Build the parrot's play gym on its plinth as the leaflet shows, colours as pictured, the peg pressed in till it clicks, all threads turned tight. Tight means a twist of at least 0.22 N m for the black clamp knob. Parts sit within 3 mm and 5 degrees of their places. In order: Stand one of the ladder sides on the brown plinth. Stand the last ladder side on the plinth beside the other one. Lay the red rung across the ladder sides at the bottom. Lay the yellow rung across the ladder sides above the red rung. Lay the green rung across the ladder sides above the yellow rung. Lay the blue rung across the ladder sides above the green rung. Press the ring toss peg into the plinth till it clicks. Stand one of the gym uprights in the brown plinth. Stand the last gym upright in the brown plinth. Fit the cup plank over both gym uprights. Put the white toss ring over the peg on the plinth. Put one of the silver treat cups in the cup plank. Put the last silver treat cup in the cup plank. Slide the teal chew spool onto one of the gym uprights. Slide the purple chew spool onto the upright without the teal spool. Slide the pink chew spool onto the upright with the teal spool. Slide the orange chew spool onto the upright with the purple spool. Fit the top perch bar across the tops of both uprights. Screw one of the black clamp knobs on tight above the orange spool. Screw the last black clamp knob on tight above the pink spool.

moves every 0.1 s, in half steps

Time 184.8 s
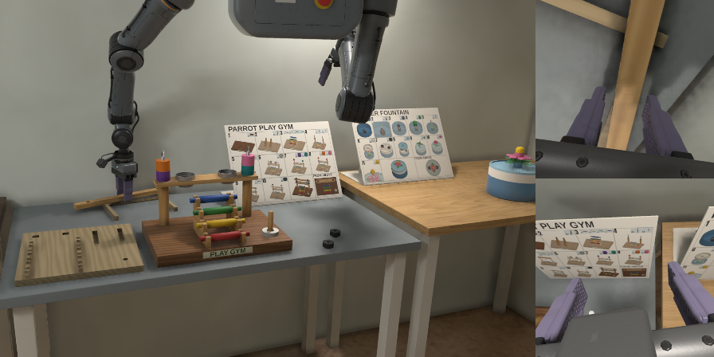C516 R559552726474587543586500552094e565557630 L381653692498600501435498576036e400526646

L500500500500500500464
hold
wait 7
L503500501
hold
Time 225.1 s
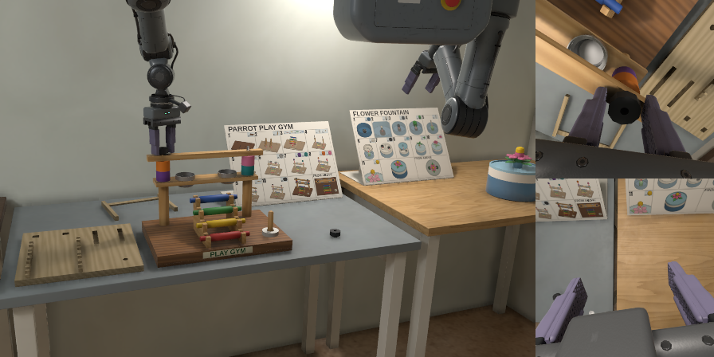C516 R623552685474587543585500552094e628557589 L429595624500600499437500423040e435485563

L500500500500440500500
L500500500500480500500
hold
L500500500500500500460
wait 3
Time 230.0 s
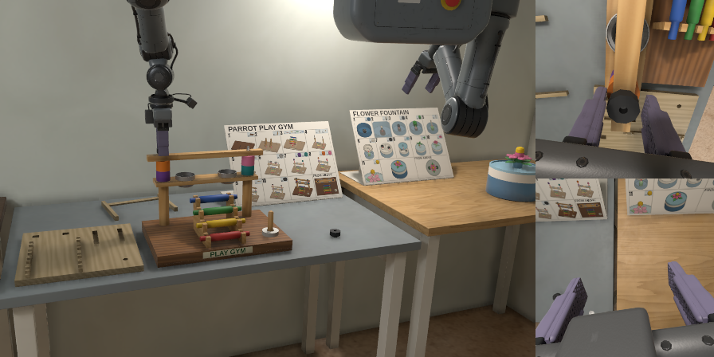C516 R623552685474587543585500552094e628557589 L429595624501600500527500404040e434484563

L500500500500492500500
L500500500500456500500
L500500500500418500500
L500500500500402500500
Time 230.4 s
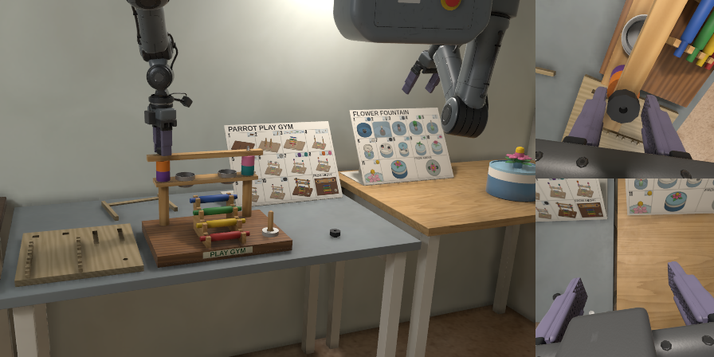C516 R623552685474587543585500552094e628557589 L429595624501600500556500417040e434484563

L500500500500398500500
L500500500500398500500
L500500500500398500500
L500500500498396501500
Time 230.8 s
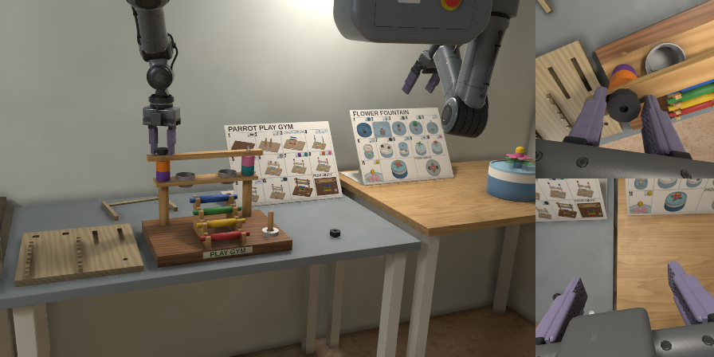C516 R623552685474587543585500552094e628557589 L429595624500600500600500491040e434484563

L500500500498398501500e499498506
L501500502501398502500
L498498501501396502500
L501500497500398500500
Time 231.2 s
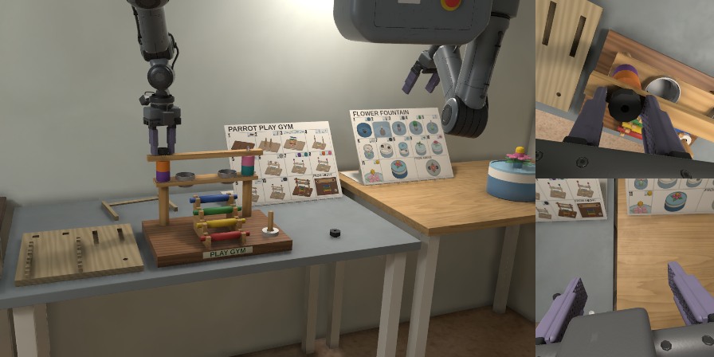C516 R623552685474587543585500552094e628557589 L429595624499600500577500564040e434484563

L500500500500398500500
L500500500500398500500
L500500500500398500500
L500500500500398500500
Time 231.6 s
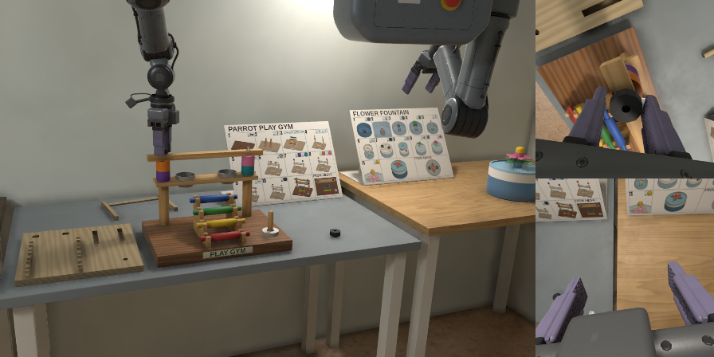C516 R623552685474587543585500552094e628557589 L429595624500600500509500600040e434484563

L500500500500398500500
L500500500500398500500
L500500500500396500500
L500500500500398500500
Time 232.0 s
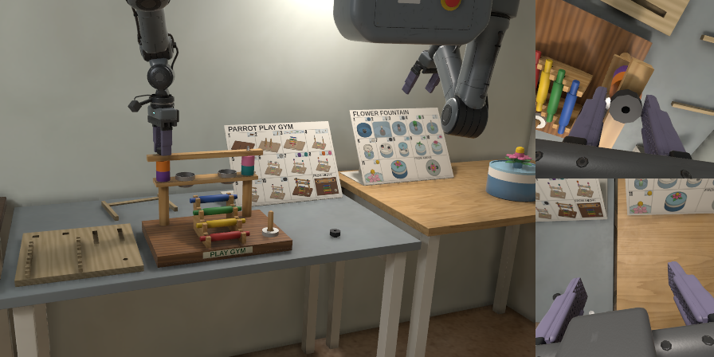C516 R623552685474587543585500552094e628557589 L429595624500600499436500577040e434485563

L500500500500398500500
L500500500500398500500
L502502499500398500500
L501500502500398500500
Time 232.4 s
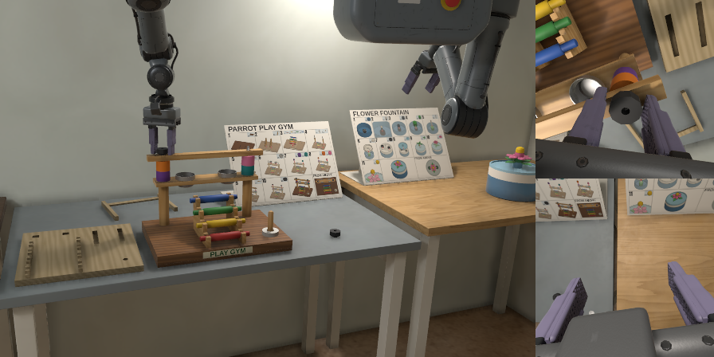C516 R623552685474587543585500552094e628557589 L429595624500600500400500509040e435485563

L501500502500404500500
L500500500500442500500
L500500500500480500500
hold
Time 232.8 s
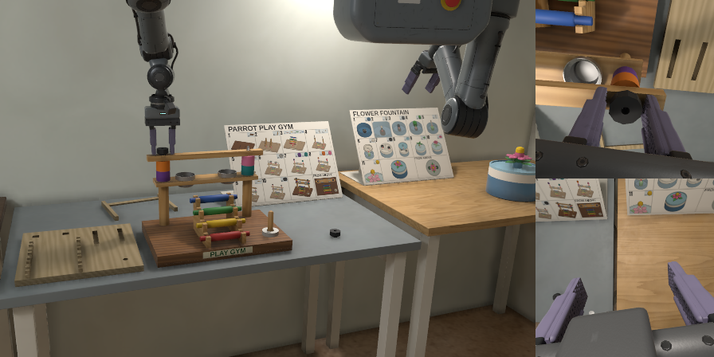C516 R623552685474587543585500552094e628557589 L429595624500600499404500473040e435486563

L500500500500500500460
hold
hold
hold
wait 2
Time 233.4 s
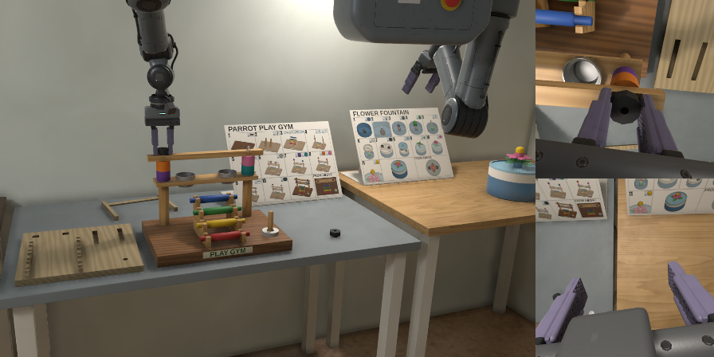C516 R623552685474587543585500552094e628557589 L429595624500600499404500473031e435486563

hold
hold
L500500500500546500500
L500500500500590500500
L500500500500604500500
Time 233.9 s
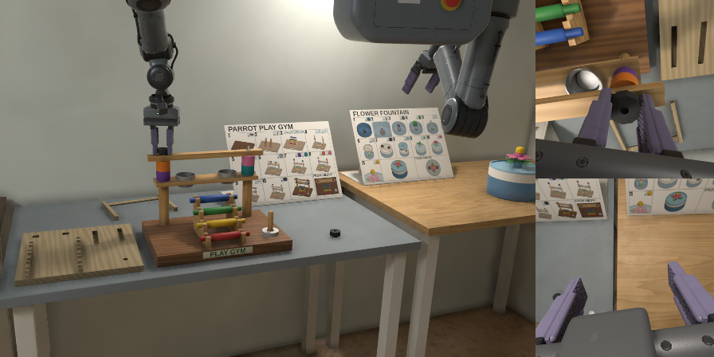C516 R623552685474587543585500552094e628557589 L429595624500600499400500506030e435485563

L500500500500606500500
L500500500500608500500e498490504
L500500500500606500500
L503500501500606500500
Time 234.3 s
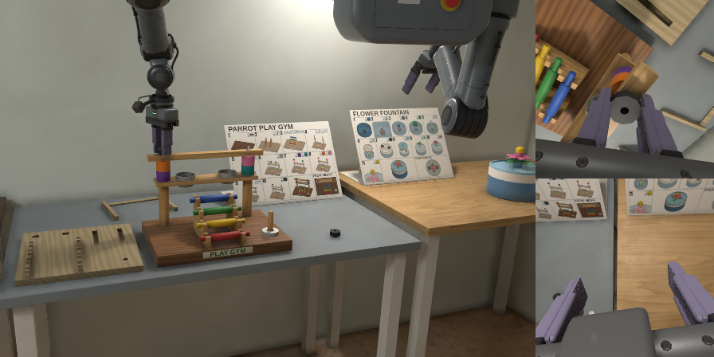C516 R623552685474587543585500552094e628557589 L429595624500600499436500577030e434484564

L502500499500606500500
L502500499499606498500
L500500500499606498500
L502500499499606498500
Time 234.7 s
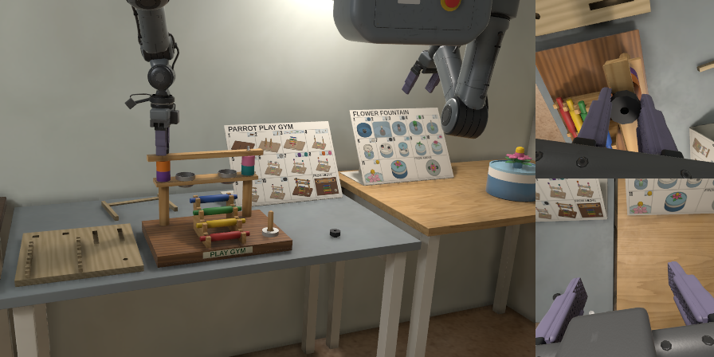C516 R623552685474587543585500552094e629557589 L429596624499600500512500599030e434484563

L502500499499606498500
L502500499499608498500
L502500499499606498500
L502500499499606498500
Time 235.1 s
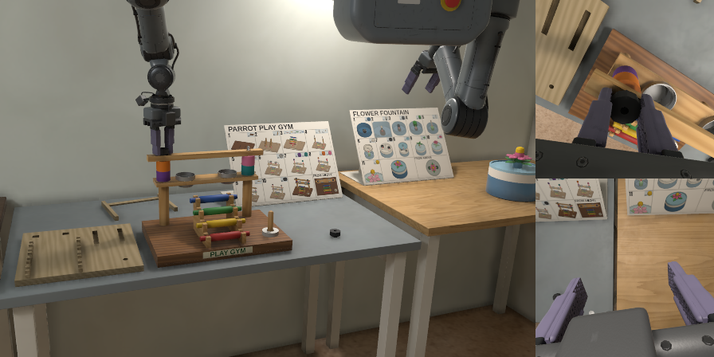C516 R623552685474587543585500552094e628557589 L429596624499600501580500560030e434484563

L502500499497606499500
L502500499497606499500
L502500499497608499500
L502500499497608499500
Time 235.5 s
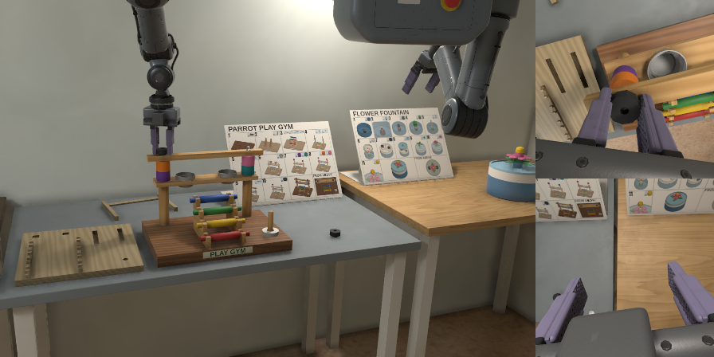C516 R623552685474587543585500552094e628557589 L429596624500600501599500483031e434484563

L502500499500600500500
L502500499500562500500
hold
L500500500
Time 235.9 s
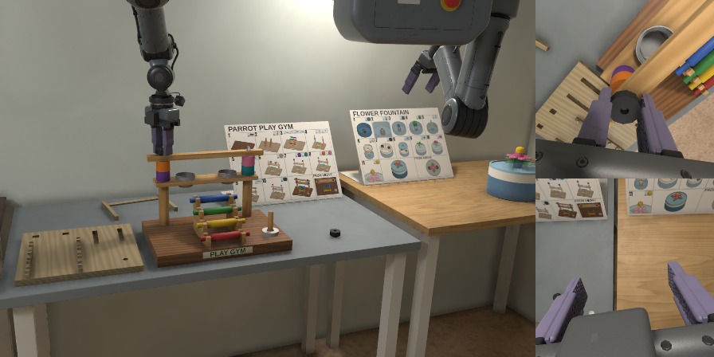C516 R623552685474587543585500552094e628557589 L429596624500600501581500441030e434484563

L500500500500504500500
hold
L500500500500504500515
hold
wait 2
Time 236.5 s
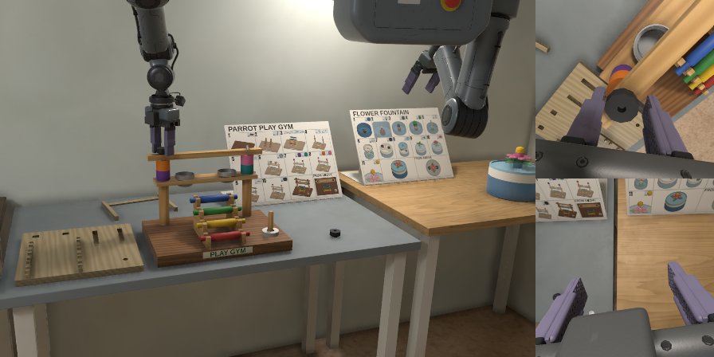C516 R623552685474587543585500552094e628557589 L429596624500600501580500440043e434484563

L499498498
L502482499
L506466498500498500512
L531464492500488500500
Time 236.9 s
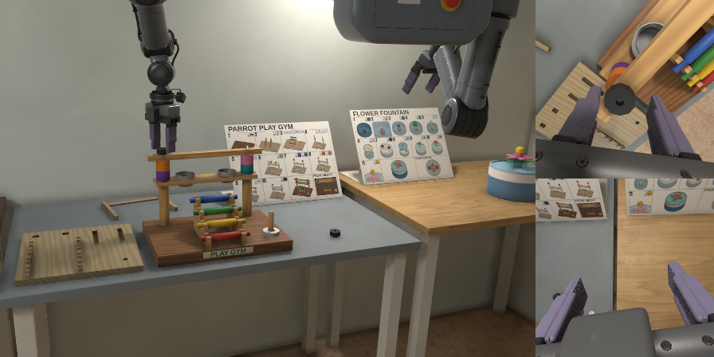C516 R623552685474587543585500552094e628557589 L430592624500600501580500440058e434482562

L562472486500478500500
L585488480499470498500
L596500478499464498500
L601510482500464500500
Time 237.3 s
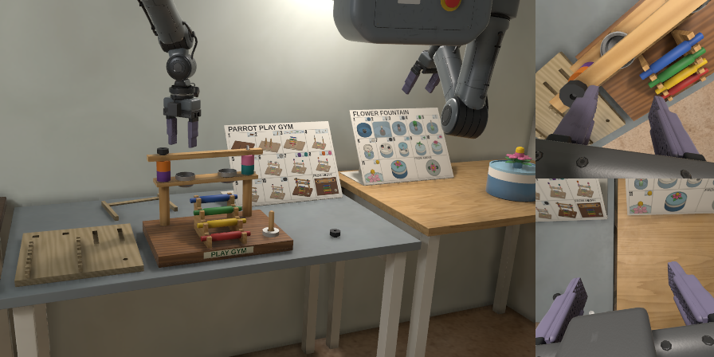C516 R623552685474587543585500552094e628557589 L444588620500600500589500455057e434479559

L599516488500466500500
L594524494500468500500
L584530498500466500500
L582534504499464498500e505544540
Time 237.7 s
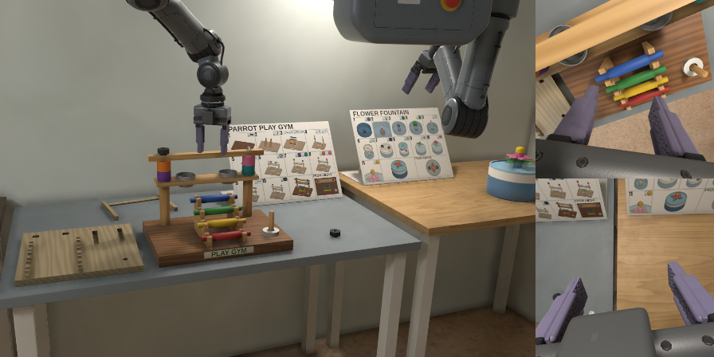C516 R623552685474587543585500552094e629557589 L467593618500600500599500483057e435486563

L580538505499464498500
L581542511500464500500
L585550509500464500500
L585552514500464500500
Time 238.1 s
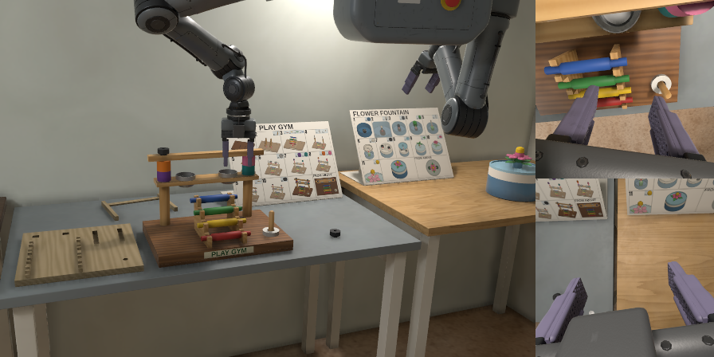C516 R623552685474587543585500552094e628557589 L483601619500600500600500508057e438499574

L585552514500464500500
L585552514500464500500
L585552514500464500500
L585552514500464500500
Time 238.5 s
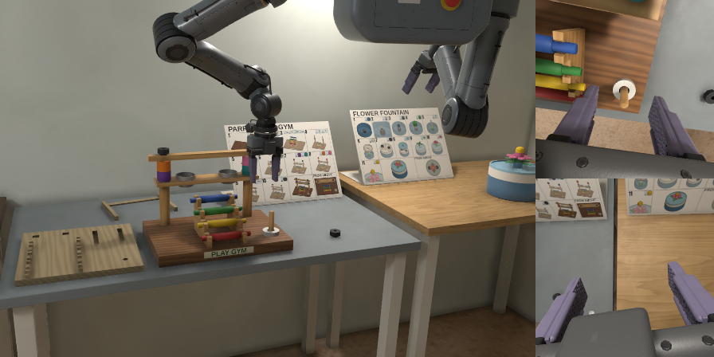C516 R623552685474587543585500552094e628557589 L504615623500600500592500538057e447516585

L585552514500466500500
L585552514501466502500
L585552514501464502500
L585552514502464499500
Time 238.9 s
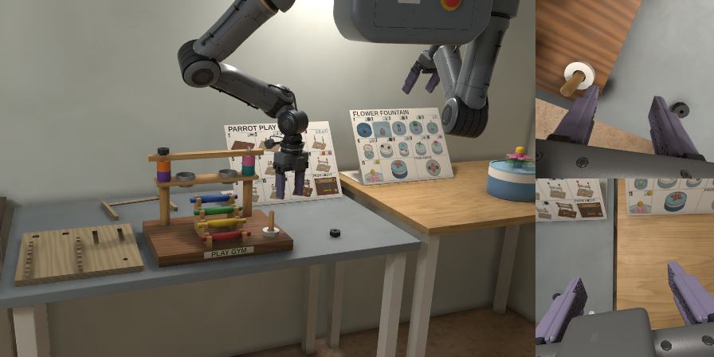C516 R623552685474587543585500552094e628557589 L524626626500600500579501562057e461531592

L585550514502464499500
L585550514500464500500
L586552515500464500500
L584552515500464500500
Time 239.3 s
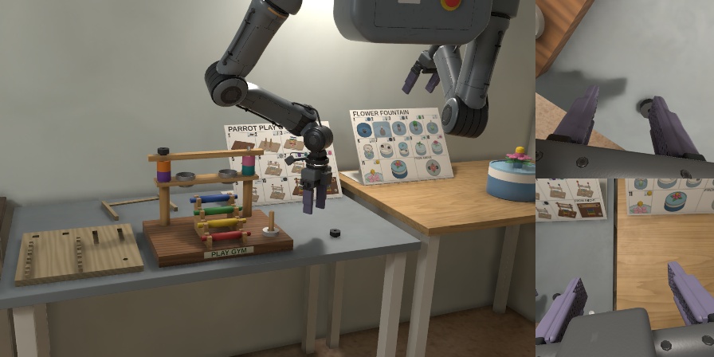C516 R623552685474587543585500552094e628557589 L543638629500600500558500581057e478542596

L580548513500466500500
L563538512502474499500
L542524509502484499500
L518512502500492500500
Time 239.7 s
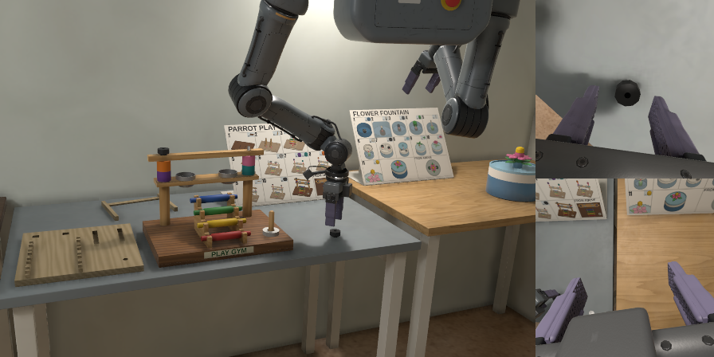C516 R623552685474587543585500552094e628557589 L557647631500600500541500591057e492548597

hold
hold
hold
L501518502503500501500
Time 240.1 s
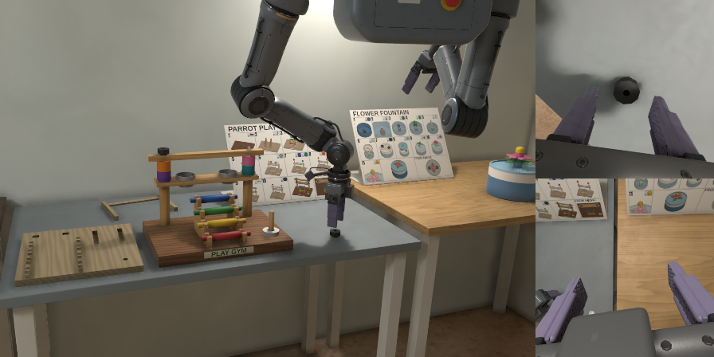C516 R623552685474587543585500552094e628557589 L557647631500600499540500592057e493548597

L501538502
L503544501
L501540502
L501526502
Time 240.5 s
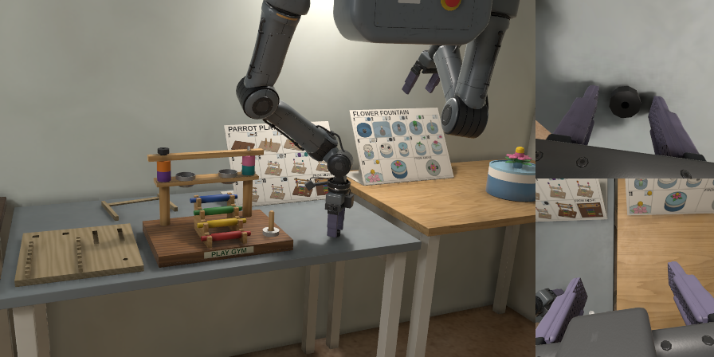C516 R623552685474587543585500552094e628557589 L558656632500600500540500592057e497549599

hold
hold
L499500498501500502460
L500500500501500502460
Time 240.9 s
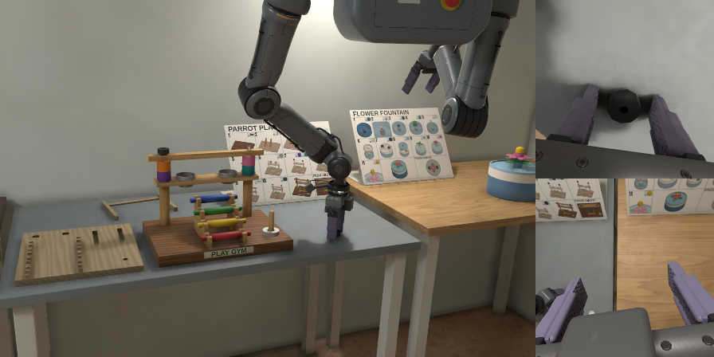C516 R623552685474587543585500552094e628557589 L558657632500600501540499592057e497549599

L502500499500500500460
hold
L500500500500500500460
L500500500500500500468
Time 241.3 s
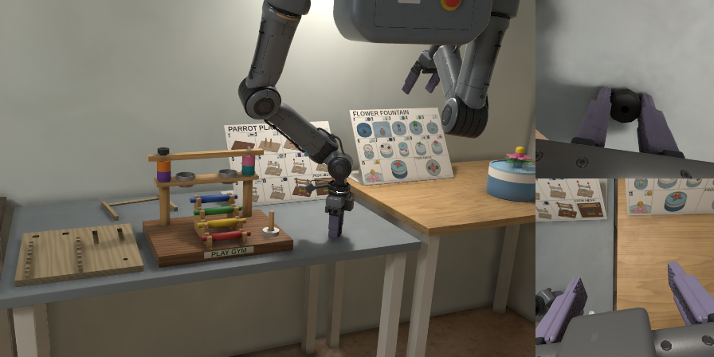C516 R623552685474587543585500552094e628557589 L558657632499600501540499592032e498549599

hold
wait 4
L496482498
L494466494500496500500
L481464486500484500500
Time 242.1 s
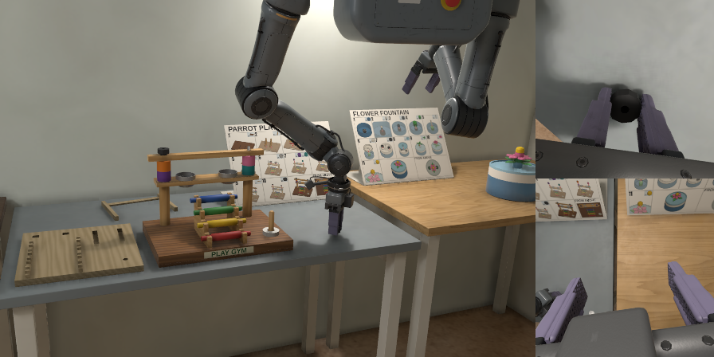C516 R623552685474587543585500552094e628557589 L557653631499600501538499592031e495549598

L472468480499470498500
L465470475500464500500e459498462
L464470474500464500500
L465470472500464500500
